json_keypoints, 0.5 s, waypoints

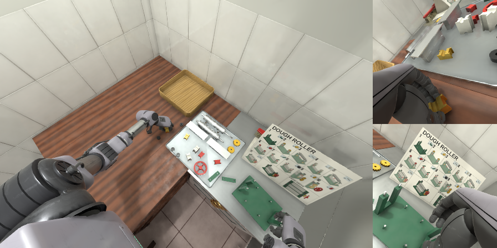R 390 -290 216, 0 0 -100, 100 0 0, 31, tips 15 24 124, 23 70 125, 5 70 125, -13 70 122, -33 71 110. L 421 432 23, 0 0 -100, -82 57 0, 18, tips 15 -32 124, 22 -64 125, 5 -65 125, -12 -58 121, -31 -59 109. Base. Head 43 63. Camera 206 43 939, 33 31 -89, 68 -73 0
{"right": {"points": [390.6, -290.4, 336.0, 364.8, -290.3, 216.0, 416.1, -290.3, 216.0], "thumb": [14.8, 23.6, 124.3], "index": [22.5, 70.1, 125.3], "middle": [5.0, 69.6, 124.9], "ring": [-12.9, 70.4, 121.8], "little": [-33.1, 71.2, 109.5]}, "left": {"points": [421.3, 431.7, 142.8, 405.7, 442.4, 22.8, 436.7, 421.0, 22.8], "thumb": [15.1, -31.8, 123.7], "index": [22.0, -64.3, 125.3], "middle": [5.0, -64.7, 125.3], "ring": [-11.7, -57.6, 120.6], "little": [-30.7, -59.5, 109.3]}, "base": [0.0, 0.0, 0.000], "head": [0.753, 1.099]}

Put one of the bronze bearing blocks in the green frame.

{"right": {"points": [390.7, -290.3, 336.0, 364.8, -290.2, 216.1, 416.3, -290.3, 216.0], "thumb": [14.7, 24.0, 124.8], "index": [22.1, 70.2, 125.3], "ring": [-13.3, 70.3, 121.8], "little": [-32.8, 71.2, 109.5]}, "left": {"points": [474.9, 408.1, 262.8, 466.8, 416.5, 142.8, 481.9, 399.5, 142.8], "thumb": [18.2, -57.0, 113.2], "index": [21.1, -47.9, 119.3], "middle": [5.0, -55.1, 121.4], "ring": [-12.0, -55.5, 120.0], "little": [-30.9, -59.4, 109.3]}, "base": [-0.1, -0.1, 0.000]}
